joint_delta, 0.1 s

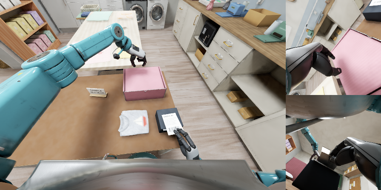R joints 11 50 -91 100 -130 -94 138, 253 -158 900, 89 46 -3, 3 1 100, 0, tips 15 43 123, 21 53 126, 4 54 125. L joints 88 10 -77 46 100 -60 -60, 641 24 986, 21 1 -98, -9 100 -1, 24, tips 15 -19 125, 15 -74 126, 6 -44 74. Torso joints 319. Base. Head 0 54. Camera 137 0 1364, 58 0 -81, 0 -100 0

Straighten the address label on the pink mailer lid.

R500504500508499503497500t501509497i499491496m501496498 L500500500500500500500499t500500500m500500500
